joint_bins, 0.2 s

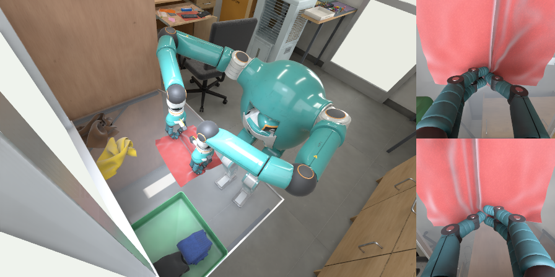R joints 117 81 -89 120 98 -78 73, 452 -229 857, 0 -1 -100, 98 -17 1, 0, tips 0 -8 145, 12 4 147, -12 3 146. L joints 116 36 -76 91 -88 88 -110, 489 -28 858, 1 -1 -100, -98 18 -2, 0, tips 0 7 146, 12 -3 147, -12 -4 147. Torso joints 377. Base. Camera 814 228 1574, -50 -38 -78, -71 69 12

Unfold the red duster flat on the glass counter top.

128 128 128 128 128 128 128 0 128 128 128 128 128 128 128 128 128 128 128 128 128 128 128 128 0 128 128 128 128 128 128 128 128 128 128 128 128 128
